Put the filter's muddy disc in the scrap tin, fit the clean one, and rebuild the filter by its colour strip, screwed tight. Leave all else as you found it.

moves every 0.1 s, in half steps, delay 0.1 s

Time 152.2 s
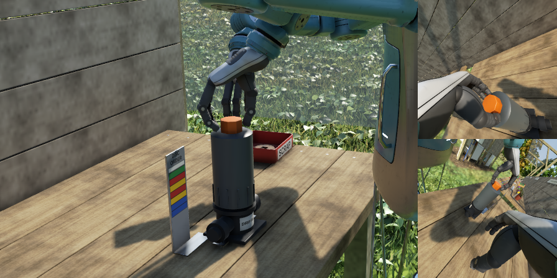C517 R517585571500600500459500409069t515504625i521588625m504589625e589543624 L510573509500600501596500528046t515484624i521423625m504423625e513507446

L500498502500388500500
L500500500500396500500
L502502500500434500500
L502502500500474500500
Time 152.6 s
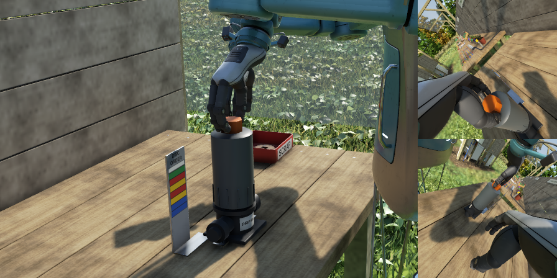C517 R517585571500600500459500409069t515504625i521588625m504589625e589543624 L510573509500600500551500586046t515484624i521423625m504423625e516511461

hold
Lt500498500i500502500m500502500
Lt500492500i500508500m500508500
Lt500495501i500505501m500505501
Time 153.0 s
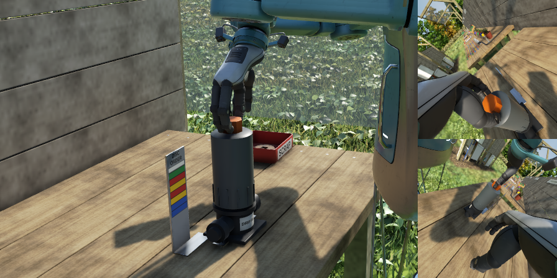C517 R517585571500600500459500409069t515504625i521588625m504589625e589543624 L511573509500600500546500589044t515483624i521424625m504424625e516512462

Lt501490499i500505499m501502499
Lt502477494i499513496m501504498
Lt504464487i499522493m501510496
Lt504463486i499523493m500511497
Lt504463485i499526492m500513496
hold
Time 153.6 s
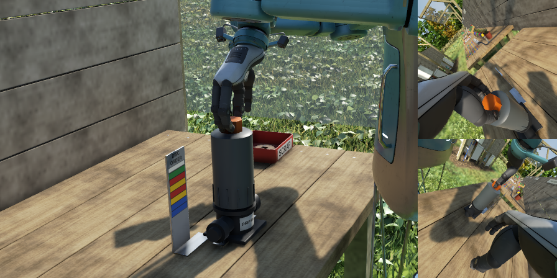C517 R517585571500600500459500409069t515504625i521588625m504589625e589543624 L511573509500600500547500588033t515477624i521428625m504429624e516512462

hold
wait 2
L498500498500544500500
L498500498500590500500e486494454
L500500498500610500500
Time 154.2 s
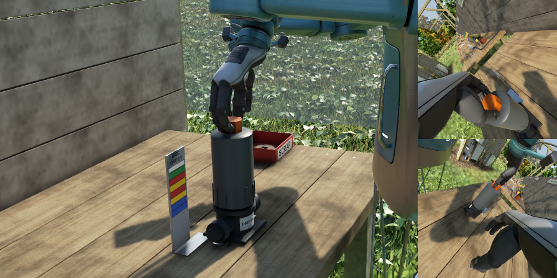C517 R517585571500600500459500409069t515504625i521588625m504589625e589543624 L511573509500600500564500577033t515477624i520428625m503429624e516511461

L498500498500610500500
L498500498500612500500
L498500498500612500500
L498500500500612500500e498480400
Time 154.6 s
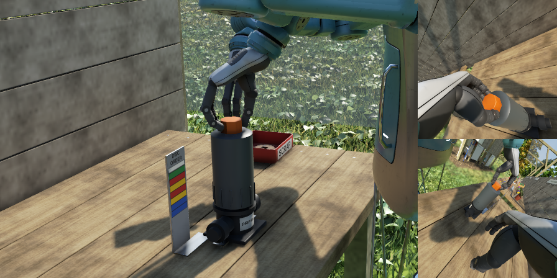C517 R517585571500600500459500409069t515504625i521588625m504589625e589543624 L511574509500600500600500508033t516477624i520428625m504430624e512508446

L498500500500612500500
L500500500500614500500
L500500500500612500500e514496409
L500500500500598500500
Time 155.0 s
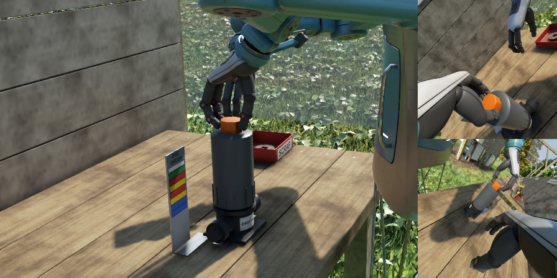C517 R517585571500600500459500409069t515504625i521588625m504589625e589543624 L511574509500600500574499433033t516477624i520428625m503430624e513506425

L500502500500584500500
L500502500500578498500
L500502500500574500500
L500502500500572500500e495528497
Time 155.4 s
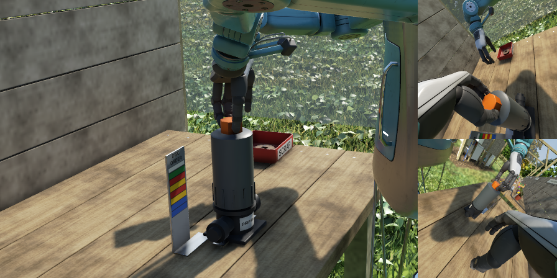C517 R517585571500600500459500409069t515504625i521588625m504589625e589542624 L510574509501600500523500403033t516477624i520428625m503430624e515504416

L500502500498572500500
L500502500498580500500t502463486m501511497
L502502500500588500500
L502502500500598500500
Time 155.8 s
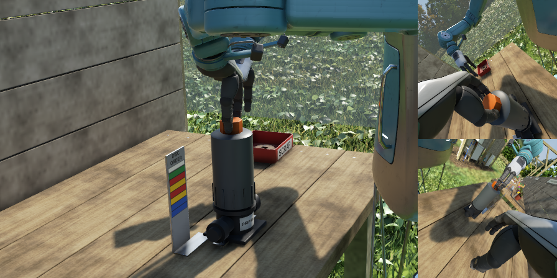C517 R517585571500600500459500409069t515504625i521588625m504589625e589543624 L510574509500600500470500405033t516477624i520428625m504430624e514512417

L500502500498606500500
L500502500498612500500e489520599
Re498494502 L502502500498614500500
L502502500498614500500
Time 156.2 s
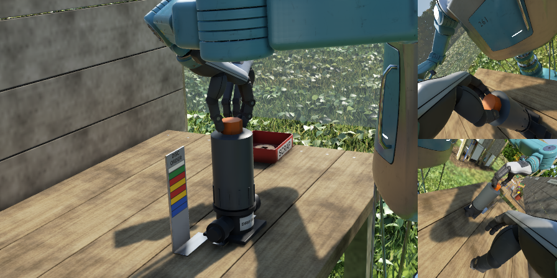C517 R517585571500600500459500409069t515504625i521588625m504589625e589543624 L510574509500600501412501452033t515477624i520428625m504429625e511521431

L502502500498614500500
L502502500498612502500e517492603
L502500500497612503500
L502500500497590503500t501480495i500513497m500506499
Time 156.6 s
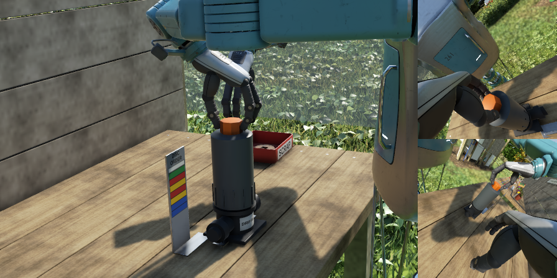C517 R517585571500600500459500409069t515504625i521588625m504589625e589542624 L510574509501600501404500529033t515477624i520428625m504430625e513521453

L500500498496548501500t500499500i500499500m500499500
L500500498t500501500
L500500498498502502500t500501500i500498500m500498500
Lt500501500i500498500m500498500
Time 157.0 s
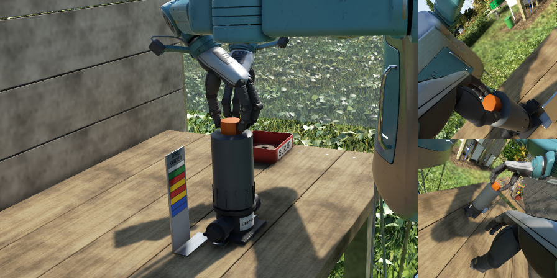C517 R517585571500600500459500409069t515504625i521588625m504589625e589542624 L510574509501600500418501557037t515480624i520427625m503428625e515520462

Lt500501500i500497500m500497500
Lt500502499m500497500
Lt500502499i500499500m500499500
L500500500500476500500t500504500i500499500m500497500
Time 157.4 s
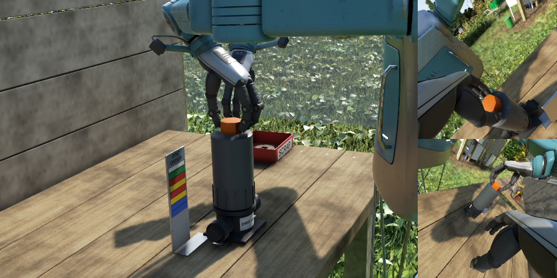C517 R517585571500600500459500409069t515504625i521588625m504589625e589542624 L510574509500600500418500557042t515482624i520424625m503425625e515520461

L500502500500432500500t500503500e488502456
L500502498500400502500t500501500m501498500
L500500498500390502500
L500500500502388500500t500499500e484504395
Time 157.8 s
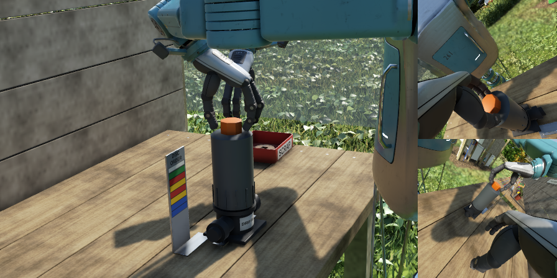C517 R517585571500600500459500409069t515504625i521588625m504589625e589542624 L510574509499600499401499510046t515484624i520424625m504423625e513520454

L500500500502388500500i501499500
L500500500502388500500e498490392
L500498500502388500500
L500498500502392500500
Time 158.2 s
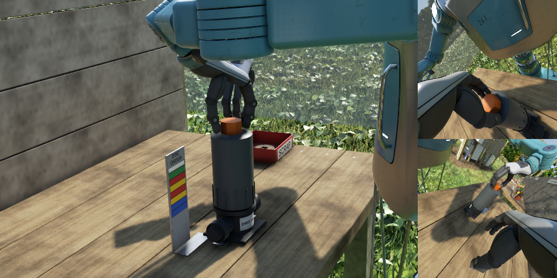C517 R517585571500600500459500409069t515504625i521588625m504589625e589542624 L510574509499600499424499435046t515484624i521423625m504423625e511520432

L502498500502400500500e514454427
L502500500502408502500e516426451
L500500500502418502500
L500498502502428500500
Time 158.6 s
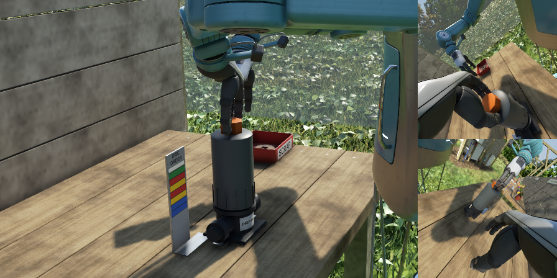C517 R517585571500600500459500409069t515504625i521588625m504589625e589542624 L510574508499600499484499401046t515484624i521423625m504423625e514511417

Re500500500 L502498502502434498500e508462500
Re500500500 L502500500502430498500e499508496
L500500500502422500500e494530499
L496498501502414502500
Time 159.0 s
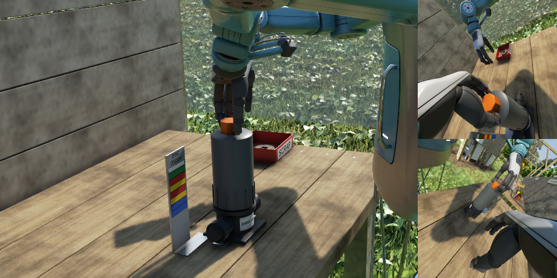C517 R517585571500600500459500409069t515504625i521588625m504589625e589542624 L511574508501600499533499406046t515484624i521423625m504423625e515503416

L497498503502404502500
L499498504502394500500
L499498504500388500500e487504597
L498500502500388500500
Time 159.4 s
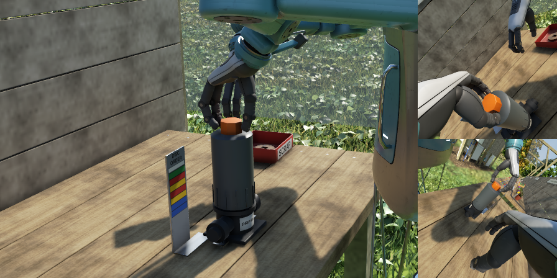C517 R517585571500600500459500409069t515504625i521588625m504589625e589542624 L511574509501600500586499450046t515484624i521423625m504423625e513508424

L500500500500388502500e500510609
L502502500498388500500e504514602
L500502500498388498500e517484603
L500500500498386500500e520484588
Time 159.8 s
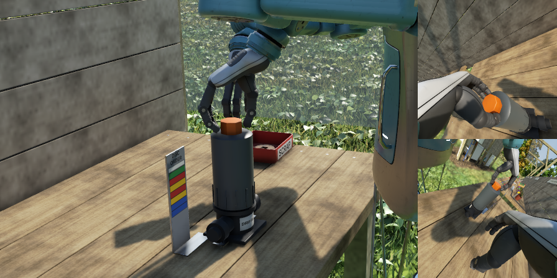C517 R517585571500600500459500409069t515504625i521588625m504589625e589542624 L510574509501600501596499527046t515484624i521423625m504423625e512510445

L500498500500386502500e516522570
L502500500500396500500
L500500500500434498500
Le505502513
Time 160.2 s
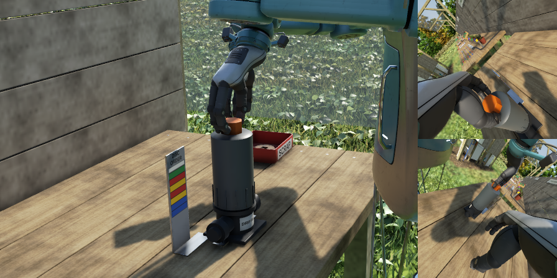C517 R517585571500600500459500409069t515504625i521588625m504589625e589542624 L510574509500600500551500586046t515484624i521423625m504423625e515513460

L502500500500496500500
Lt500498500i500502500m500502500
L500502500t500492500i500508500m500508500
Lt500495500i500506500m500505500
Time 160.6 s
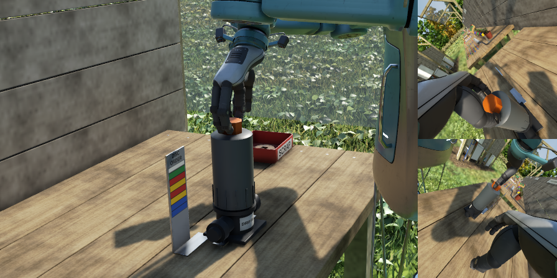C517 R517585571500600500459500409069t515504625i521588625m504589625e589542624 L511574509500600500546500589044t515483624i521423625m504424625e516513462

Lt501490499i499506499
Lt502478495i499512497m500504498
Lt504464488i499521494m500510497
Lt504463486i499523493m500511496
Lt504462485i499526492m500513496
hold
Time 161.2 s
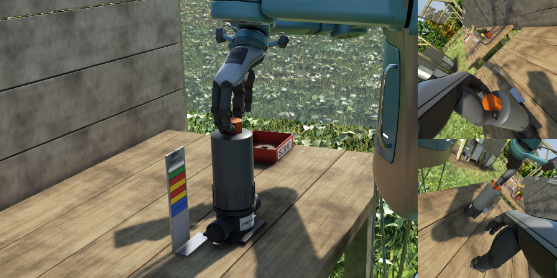C517 R517585571500600500459500409069t515504625i521588625m504589625e589542624 L511574509500600500546500589033t515477624i521428625m504429625e516513462

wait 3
L500500498500542500500
L500500498500584500500e486494458
L500500498500604500500
L498500498500606500500
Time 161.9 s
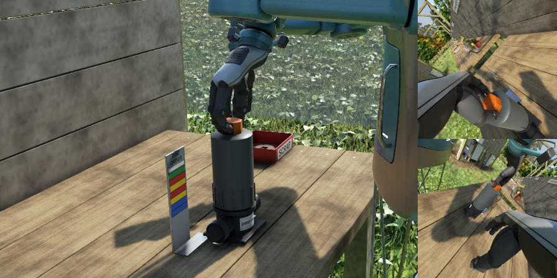C517 R517585571500600500459500409069t515504625i521588625m504589625e589542624 L511574509500600500570500572033t515477624i521428625m503430625e515512458

L498500498500606500500
L498500498500606500500
L498500500500606500500e495482405
L498502500500606500500
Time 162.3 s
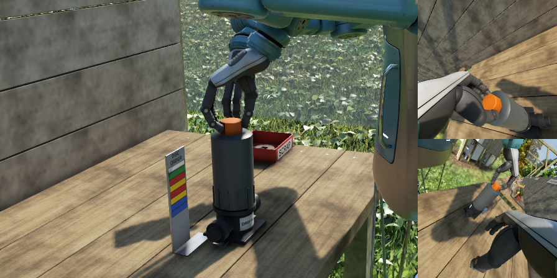C517 R517585571500600500459500409069t515504625i521588625m504589625e589542624 L511574509501600500600499504033t515477624i521428625m503430625e512508442

L498502500500606500500e507490402
L498502500500606500500
L500502500500602500500
L500502498500596500500e514488452
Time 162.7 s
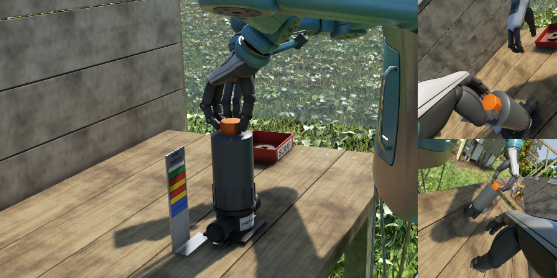C517 R517585571500600500459500409069t515504625i521588625m504589625e588543624 L511574509500600499575499434033t515477624i521428625m503430625e513506423

L500502500500586500500
L500502500500576498500
L500502500500570498500
L498502500500570500500e493544497
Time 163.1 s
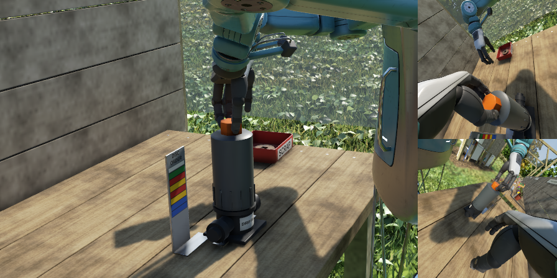C517 R517585571500600500459500409069t515504625i521588625m504589625e588543624 L510574509500600500522499402033t515477624i521428625m503429625e515503416

L500502500500574500500e489582505
L500502500500580500500
L500504500500590500500
L500502500498600500500
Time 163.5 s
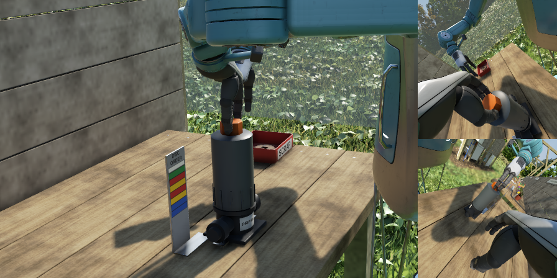C517 R517585571500600500459500409069t515504625i521588625m504589625e589542624 L510574509500600500470500405033t515477624i521428625m503430625e513516417

L502502500498606500500
L502504500500608500500
L502502500500606500500e499504603
L502502500498606500500e505486605
